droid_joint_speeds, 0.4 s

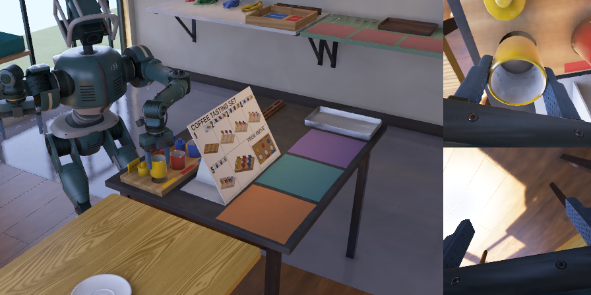R joints 132 88 -99 125 -68 116 -123, 284 -374 213, -1 -1 -100, 25 97 -1, 110. L joints 92 2 -87 54 90 -95 49, 558 -4 92, -1 1 -100, 6 100 1, 58. Torso joints 241. Base. Camera 1982 -775 1007, -71 52 -47, 59 80 0

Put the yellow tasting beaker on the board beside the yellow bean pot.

[0.00, 0.00, 0.00, 0.00, 0.00, 0.00, 0.00, 0.00, -0.03, 0.01, -0.01, 0.01, -0.02, 0.03, 0.00, 0.52, 0.000, 0.000, 0.000, 0.000]
